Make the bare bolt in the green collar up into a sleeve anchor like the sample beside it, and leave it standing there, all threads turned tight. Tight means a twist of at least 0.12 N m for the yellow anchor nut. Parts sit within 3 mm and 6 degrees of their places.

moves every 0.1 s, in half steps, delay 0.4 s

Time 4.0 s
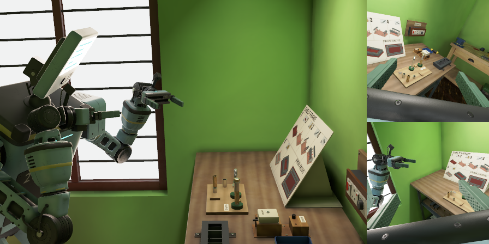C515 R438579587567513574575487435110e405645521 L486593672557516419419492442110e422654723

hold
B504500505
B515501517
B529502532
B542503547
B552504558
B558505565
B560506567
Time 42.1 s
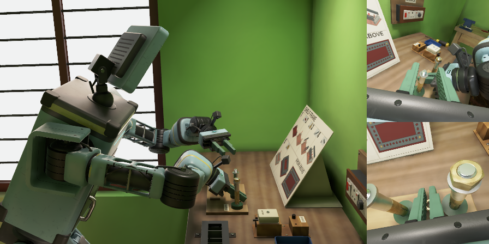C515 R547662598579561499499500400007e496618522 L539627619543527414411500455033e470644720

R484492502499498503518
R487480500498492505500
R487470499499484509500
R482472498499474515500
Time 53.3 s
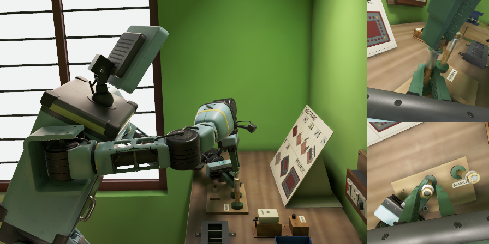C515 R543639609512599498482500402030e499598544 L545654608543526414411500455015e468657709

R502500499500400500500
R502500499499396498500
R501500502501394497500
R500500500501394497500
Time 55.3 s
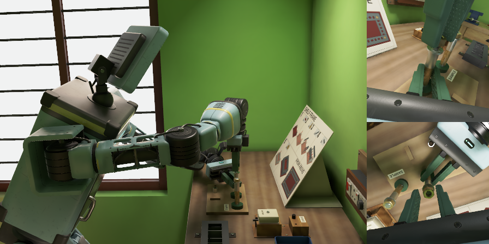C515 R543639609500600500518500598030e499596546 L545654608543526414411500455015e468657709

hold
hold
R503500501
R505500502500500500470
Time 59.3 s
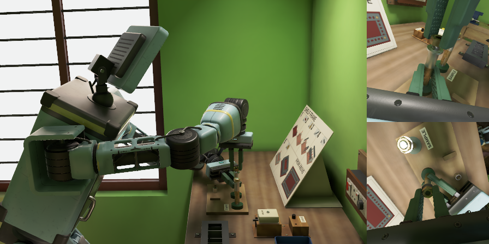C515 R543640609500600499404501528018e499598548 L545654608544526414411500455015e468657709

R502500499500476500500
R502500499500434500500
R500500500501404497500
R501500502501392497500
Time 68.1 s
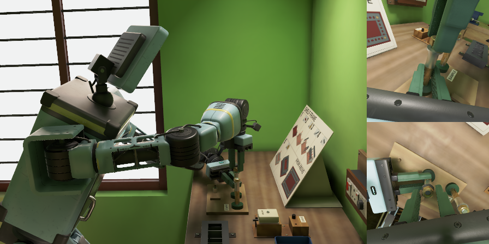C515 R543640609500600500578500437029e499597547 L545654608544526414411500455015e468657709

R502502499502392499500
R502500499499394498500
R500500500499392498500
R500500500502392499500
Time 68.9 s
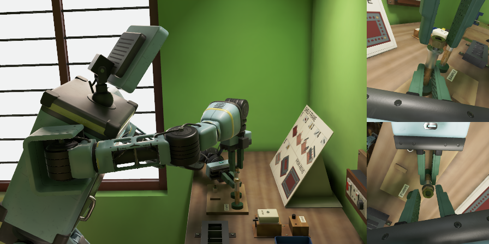C515 R543640609500600500560500580029e498596547 L545654608544526414411500455015e468657709

R500500500500438500500
R502500499500478500500
hold
hold
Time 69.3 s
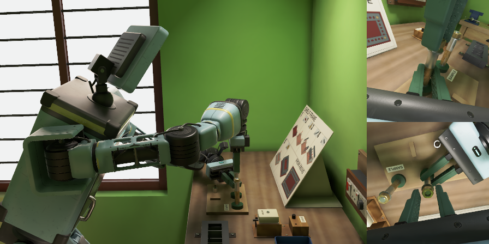C515 R543640610500600500486500599029e498596547 L545654608544526414411500455015e468657709

R500500500500500500471
hold
hold
hold
R500502500500508500500
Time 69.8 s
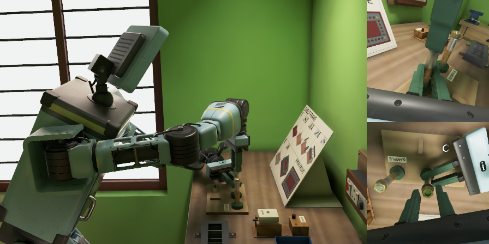C515 R543640609500600500476500597028e498596547 L545654608544526414411500455015e468657709

R500502500500544500500
R500502500501584502500
R502502499501604502500
R501502502499608503500
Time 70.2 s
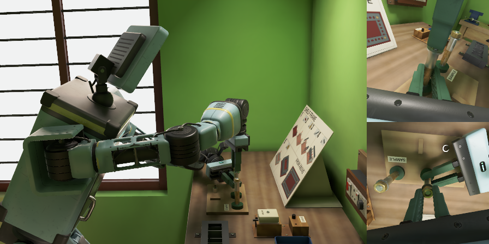C515 R543640609500600500478500598018e498596547 L545654608544526414411500455015e468657709

R501502502499608503500
R501502502501608502500
R500502500503608501500
R500502500501608502500
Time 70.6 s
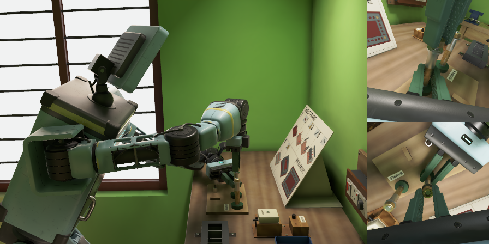C515 R543640609500600499547500588018e498596547 L545654608544526414411500455015e468657709

R501502502501608502500
R501502502501608502500
R501502502501608502500e499510498
R500502500501608502500
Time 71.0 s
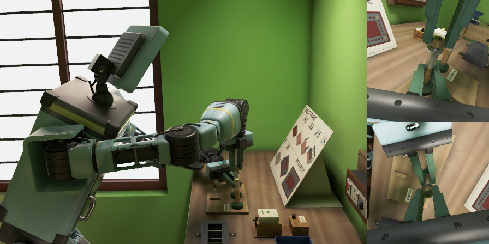C515 R543640609500600499596500528018e498596547 L545654608544526414411501455015e468657709

R500502500501608502500
R500502500501608502500
R501502502501608502500
R501502502501606502500
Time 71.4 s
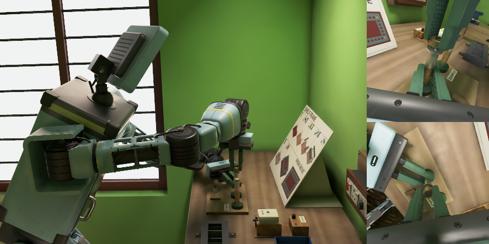C515 R543640609500600500587500450018e499597547 L545654608544526414411500455015e468657709

R501502502501608502500
R501502502501608502500
R501502502503608501500
R501502502503608501500
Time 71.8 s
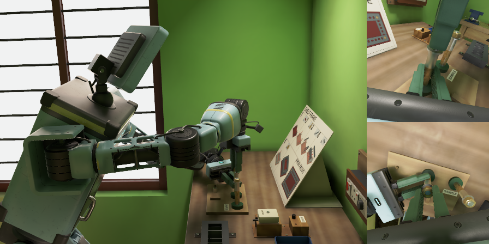C515 R543640609501600499524499403018e499597547 L545654608544526414411501455015e468657709

R501502502503608501500
R501502502501608502500
R501502502501608502500
R501502502503608501500
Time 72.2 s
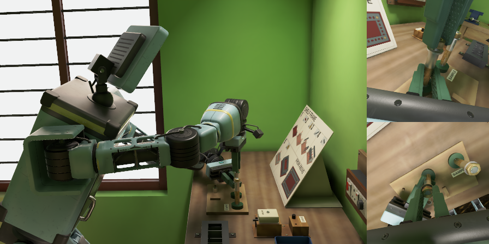C515 R543640609500600499447500415018e499598547 L545654608544526414411501455015e468657709

R501502502503608501500
R503502501501600502500
R503502501501564502500
hold
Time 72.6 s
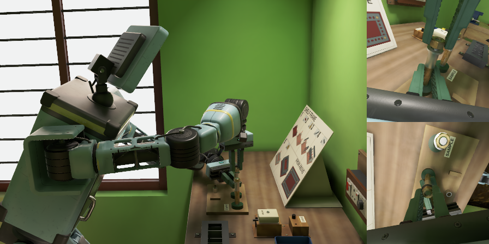C515 R543640609500600499402500480018e499598547 L545654608544526414411501455015e468657709

R500502500
hold
hold
R501502502500500500511
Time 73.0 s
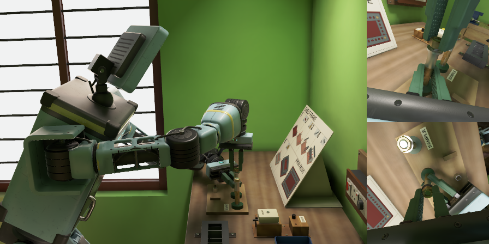C515 R543640609500600499404500528018e498598548 L545654608544526414411500455015e468657709

hold
hold
R502500499
R502500499500492500500
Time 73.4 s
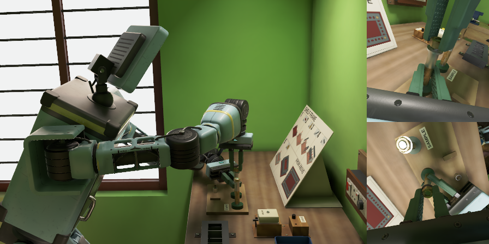C515 R543640609500600499404500528019e499598547 L545654608544526414411500455015e468657709

R502500499502456499500
R500500500502416499500
R502500499500396500500
R502500499499392498500
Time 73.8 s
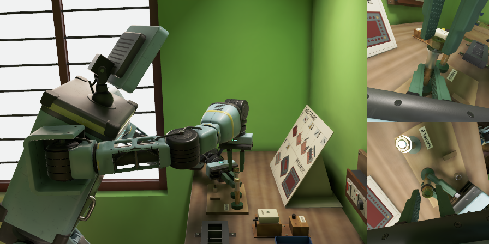C515 R543641610500600500404500527029e499598548 L545654608544526414411500455015e468657709

R500500500501392497500
R500500500501392497500
R502500499499392498500
R501500502499392498500
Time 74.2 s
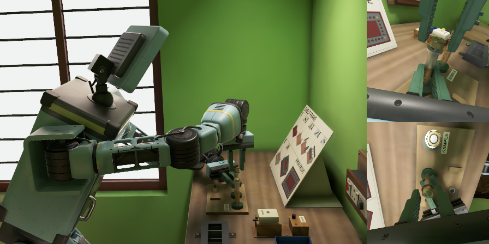C515 R543641609500600500410500457029e499598547 L545654608544526414411500455015e468657709

R501502502500392500500
R500502500502392499500
R502500499502392499500
R502500499501392497500
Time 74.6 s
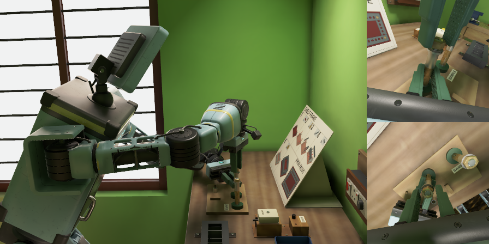C515 R543640609500600500468500405029e499597547 L545654608544526414411500455015e468657709

R500500500499392498500
R500500500499394498500
R500500500502392499500
R502502499502392499500
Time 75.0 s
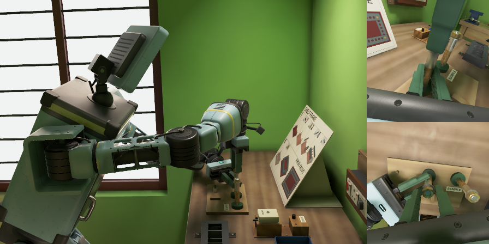C515 R543641610500600500547500412029e499597547 L545654608544526414411500455015e468657709

R502502499501392497500
R501500502499392498500
R500500500499392498500
R500500500500392500500
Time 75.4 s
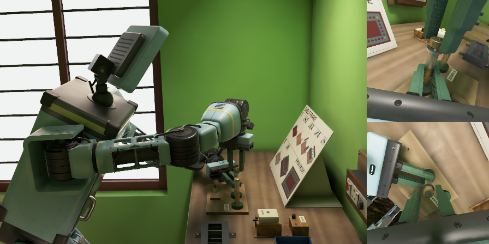C515 R543641609500600500596500472029e499597547 L545654608544526414411500455015e468657709

R502502499502392499500
R501500502501394497500
R500500500499392498500
R502500499499392498500
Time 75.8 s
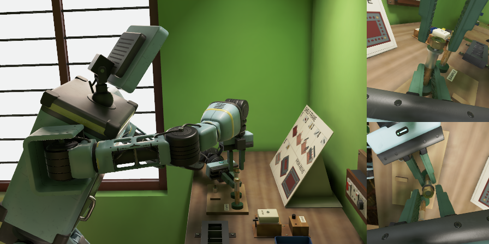C515 R543641609500600500591500542029e498596547 L545654608544526414411500455015e468657709

R502502499500392500500
R502500499502400499500
R501500502502438499500
R500500500500478500500
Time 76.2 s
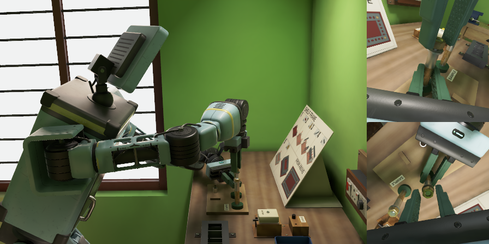C515 R543640609500600500524500597029e498596547 L545654608544526414411500455015e468657709

hold
R502500499500500500500
hold
hold
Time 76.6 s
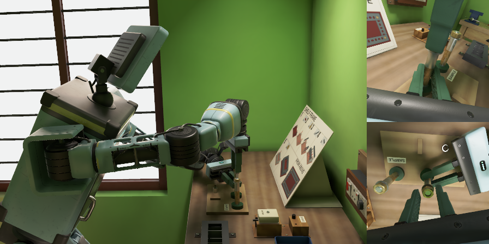C515 R543640609500600500476500597029e498596547 L545654608544526414411500455015e468657709

R501502502500500500471
hold
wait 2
R502500499500508500500
R502500499500546500500
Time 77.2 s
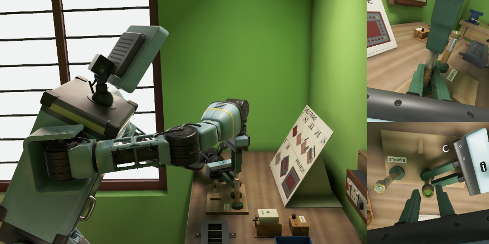C515 R543641610500600500476500597021e498596547 L545654608544526414411500455015e468657709

R500500500498586501500
R500500500499604503500
R500500500499606503500
R500500500501608502500
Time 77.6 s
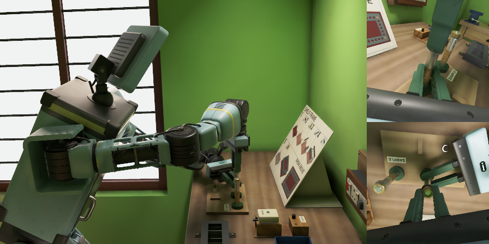C515 R543641609500600500482500598018e498596547 L545654608544526414411500455015e468657709

R500500500501608502500 L500506500
R500500500501608502500
R501500502501608502500
R501500502501608502500
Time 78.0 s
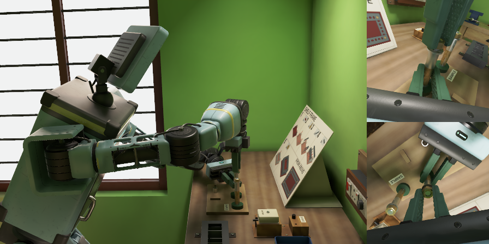C515 R543641609500600500555500583018e498596547 L545654608544526414411500455015e468657709

R501500502501608502500e501510502
R500500500501608502500
R500500500501608502500
R500500500501608502500
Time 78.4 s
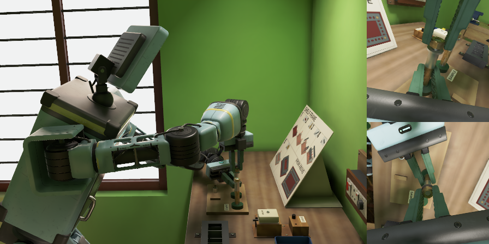C515 R543641609500600500596500528018e498596547 L545654608544526414411500455015e468657709

R501500502501606502500
R501500502501608502500
R501502502501608502500
R500502500501608502500
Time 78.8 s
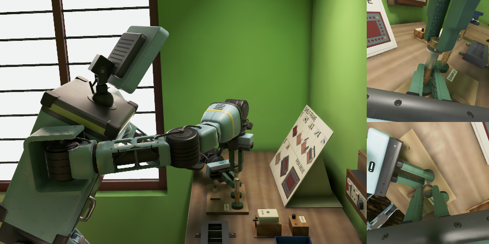C515 R543641609500600500581500441018e499597547 L545654608544526414411500455015e468657709

R501502502503608501500
R501502502503608501500
R501502502501608502500
R501502502501608502500
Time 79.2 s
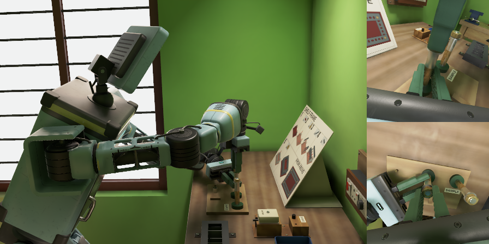C515 R543641609501600499514499401018e499598547 L545654608544526414411500455015e468657709

R501502502503608501500
R501502502503608501500
R501502502501608502500
R501502502501608502500
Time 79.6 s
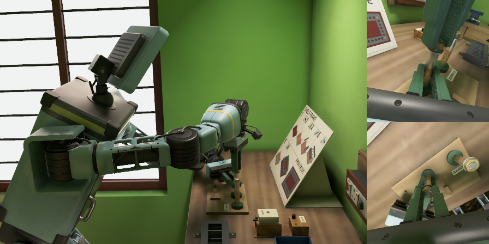C515 R543641609500600499439499421018e499598548 L545654608544526414411501455015e468657709

R501502502501600502500
R502502499503562501500
R500502500502524499500
hold
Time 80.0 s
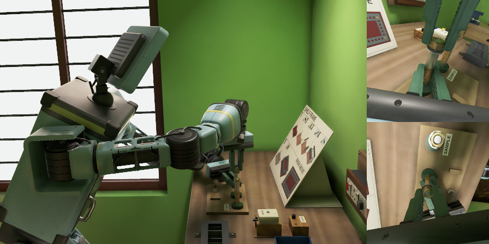C515 R543641609500600499401500490018e499598548 L545654608544526414411501455015e468657709

hold
R503500501501500502511
hold
hold
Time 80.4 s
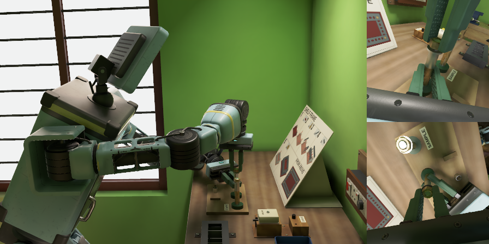C515 R543641609501600500404501528018e499599547 L545654608544526414411501455015e468657709

hold
R500502500500492500500
R500502500499454498500
R502500499501416497500
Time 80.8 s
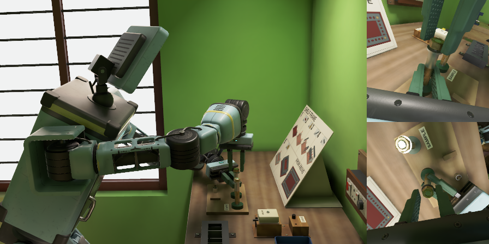C515 R543641610500600500404500528029e499599548 L545654608544526414411500455015e468657709

R502500499502396499500
R500500500500392500500
R501500502499392498500
R500500500501392497500
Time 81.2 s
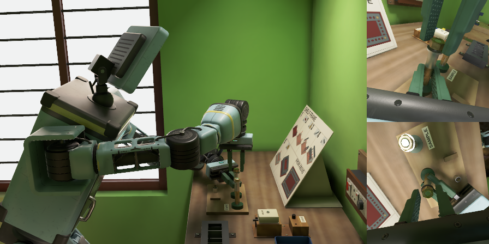C515 R543641610500600500400500505029e499599547 L545654608544526414411500455015e468657709

R500500500501394497500
R502500499501394497500
R500500500500392500500
R500500500500392500500
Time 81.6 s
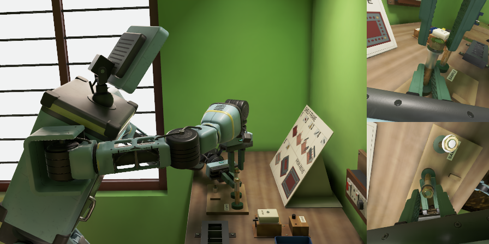C515 R543641610500600500420500440029e499598547 L545654608544526414411500455015e468657709

R501500502499392498500
R502502499501392497500
R502502499501392497500
R502500499502392499500
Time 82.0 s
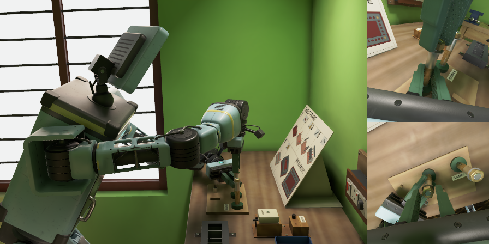C515 R543641609500600500498500400029e499597547 L545654608544526414411500455015e468657709

R500500500500392500500
R500500500499392498500
R500500500501392497500
R500500500502394499500
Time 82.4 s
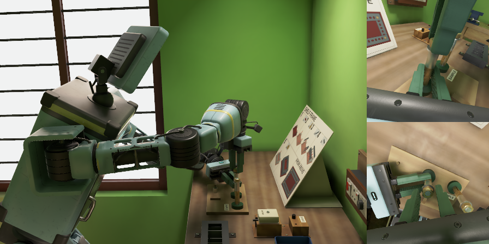C515 R543641609500600500571500429029e499597547 L545654608544526414411500455015e468657709

R500502500500394500500
R501502502499392498500
R503500501501392497500
R502500499501392497500
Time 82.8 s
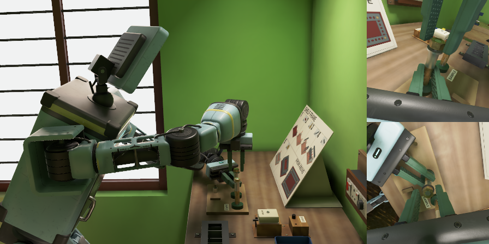C515 R543641609500600500600500502029e499597547 L545654608544526414411500455015e468657709

R502500499499392498500
R500500500500392500500
R500500500500392500500
R502500499501400497500
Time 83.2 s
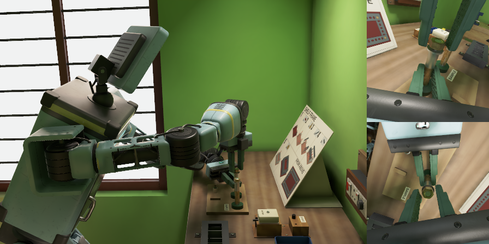C515 R543641610500600500568500573029e499596547 L545654608544526414411500455015e468657709

R502500499501438497500
R500500500500478500500
hold
hold
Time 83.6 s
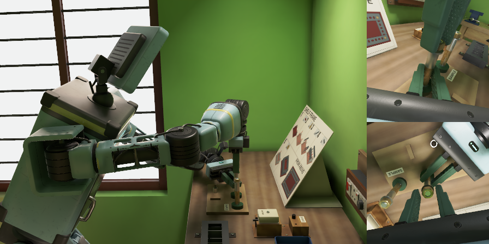C515 R543641609500600500494500600029e499596547 L545654608544526414411500455015e468657709

R502500499500500500471
hold
hold
hold
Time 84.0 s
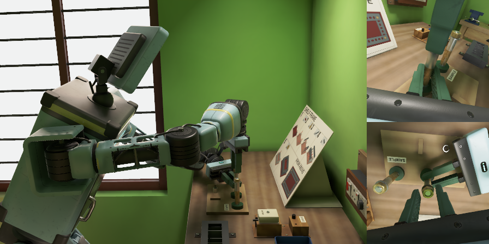C515 R543641609500600500476500597029e499596547 L545654608544526414411500455015e468657709

R501502502500508500500
R501502502500544500500
R501502502499584503500
R500502500501604502500
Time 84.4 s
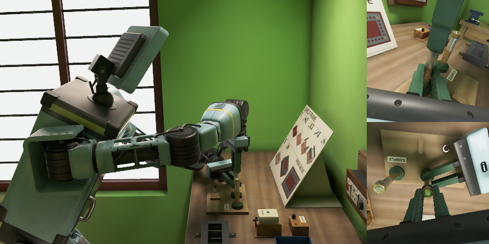C515 R543641609500600500476500597018e499596547 L545654608544526414411500455015e468657709

R500502500501608502500
R500502500501608502500
R501502502501608502500
R501502502501608502500
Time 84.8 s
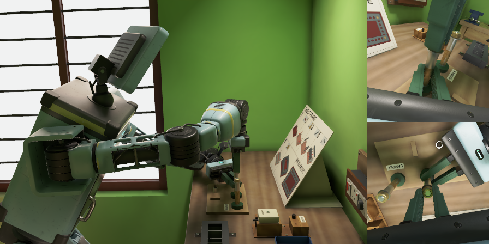C515 R543641609500600499518501598018e499596547 L545654608544526414411500455015e468657709

R501502502501608502500
R501502502501606502500
R501502502501608502500
R500502500503608501500
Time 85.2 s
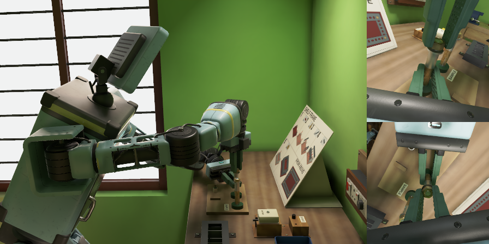C515 R543641609500600499583500555018e499596547 L545654608544526414411501455015e468657709

R500502500503608501500
R500502500501608502500e500510500
R501502502501608502500
R501502502501608502500
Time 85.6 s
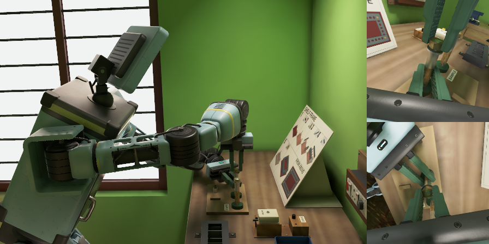C515 R543641609500600499598500478018e499596547 L545654608544526414411500455015e468657709

R501502502501608502500
R501502502501608502500
R501502502501606504500
R501502502503606503500
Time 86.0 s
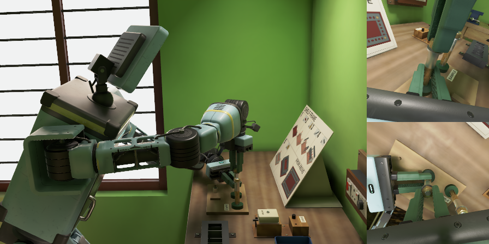C515 R543641609501600500552499414018e499598547 L545654608544526414411500455015e468657709

R501502502503608501500
R501502502501610502500
R501502502501608502500
R501502502501608502500
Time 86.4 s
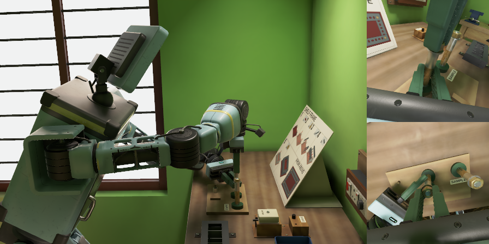C515 R543641609500600499475499403018e499598547 L545654608544526414411500455015e468657709

R500502500501608502500
R500502500501608502500
R500502500501600502500
R501502502501564502500
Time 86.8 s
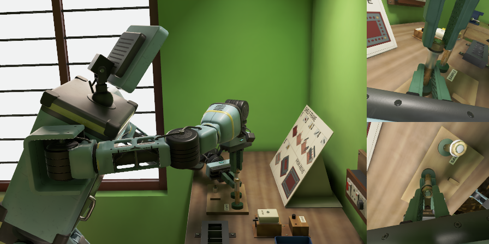C515 R543641609500600499412500452018e499598547 L545654608544526414411500455015e467657709

hold
hold
hold
R500502500502500499511
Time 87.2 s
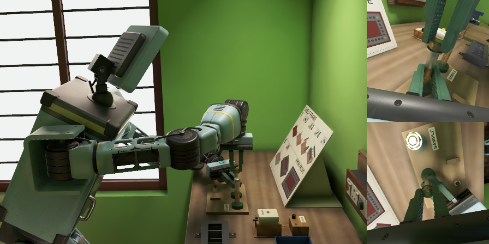C515 R543641609500600499403501524018e499599547 L545654608544526414411501455015e468657709

hold
hold
hold
R502500499500476500500
